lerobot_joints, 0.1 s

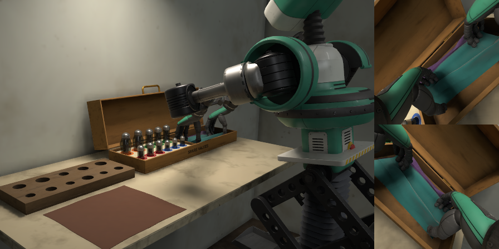R joints -56 140 31 95 81 -21 48, 577 -225 811, -8 -1 -100, 96 27 -8, 54, tips 15 13 125, 21 81 125, 4 82 125, -13 81 122, -27 83 109. L joints 79 16 -86 82 42 -71 66, 568 -42 812, -7 1 -100, -99 11 8, 63, tips 15 -8 124, 21 -85 125, 4 -86 125, -12 -85 122, -28 -87 109. Torso joints 224. Base. Camera -425 1064 1209, 66 -72 -21, -73 -68 2
{"right_j1.pos": -55.7, "right_j2.pos": 140.3, "right_j3.pos": 31.1, "right_j4.pos": 94.9, "right_j5.pos": 80.7, "right_j6.pos": -21.0, "right_j7.pos": 47.6, "right_grip.pos": 56, "right_thumb_x.pos": 15.0, "right_thumb_y.pos": 12.7, "right_thumb_z.pos": 124.5, "right_index_x.pos": 21.0, "right_index_y.pos": 81.0, "right_index_z.pos": 125.5, "right_middle_x.pos": 4.3, "right_middle_y.pos": 82.2, "right_middle_z.pos": 125.3, "right_ring_x.pos": -12.6, "right_ring_y.pos": 80.5, "right_ring_z.pos": 121.7, "right_little_x.pos": -27.3, "right_little_y.pos": 82.9, "right_little_z.pos": 108.8, "left_j1.pos": 78.7, "left_j2.pos": 15.6, "left_j3.pos": -85.7, "left_j4.pos": 82.3, "left_j5.pos": 41.5, "left_j6.pos": -71.4, "left_j7.pos": 66.1, "left_grip.pos": 65, "left_thumb_x.pos": 15.2, "left_thumb_y.pos": -7.9, "left_thumb_z.pos": 124.3, "left_index_x.pos": 21.1, "left_index_y.pos": -84.9, "left_index_z.pos": 125.4, "left_middle_x.pos": 3.8, "left_middle_y.pos": -85.9, "left_middle_z.pos": 125.3, "left_ring_x.pos": -12.5, "left_ring_y.pos": -85.2, "left_ring_z.pos": 121.8, "left_little_x.pos": -27.8, "left_little_y.pos": -87.3, "left_little_z.pos": 109.2, "t1.pos": 224.1, "forward.pos": 0.0, "left.pos": 0.0, "turn_left.pos": 0.0}

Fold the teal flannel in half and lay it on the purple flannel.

{"right_j1.pos": -55.3, "right_j2.pos": 139.8, "right_j3.pos": 30.7, "right_j4.pos": 95.9, "right_j5.pos": 79.5, "right_j6.pos": -21.1, "right_j7.pos": 48.6, "right_grip.pos": 58, "right_thumb_x.pos": 15.1, "right_thumb_y.pos": 11.1, "right_thumb_z.pos": 124.5, "right_index_x.pos": 21.0, "right_index_y.pos": 81.5, "right_index_z.pos": 125.5, "right_middle_x.pos": 4.3, "right_middle_y.pos": 82.1, "right_middle_z.pos": 125.3, "right_ring_x.pos": -12.6, "right_ring_y.pos": 83.3, "right_ring_z.pos": 121.7, "right_little_x.pos": -27.2, "right_little_y.pos": 84.6, "right_little_z.pos": 108.8, "left_j1.pos": 78.6, "left_j2.pos": 15.9, "left_j3.pos": -85.7, "left_j4.pos": 83.1, "left_j5.pos": 41.4, "left_j6.pos": -71.8, "left_j7.pos": 66.5, "left_grip.pos": 67, "left_thumb_x.pos": 15.2, "left_thumb_y.pos": -7.5, "left_thumb_z.pos": 124.4, "left_index_x.pos": 21.2, "left_index_y.pos": -86.1, "left_index_z.pos": 125.4, "left_middle_x.pos": 3.8, "left_middle_y.pos": -85.9, "left_middle_z.pos": 125.6, "left_ring_x.pos": -12.5, "left_ring_y.pos": -87.1, "left_ring_z.pos": 121.8, "left_little_x.pos": -27.8, "left_little_y.pos": -89.3, "left_little_z.pos": 109.2, "t1.pos": 224.1, "forward.pos": 0.0, "left.pos": 0.0, "turn_left.pos": 0.0}
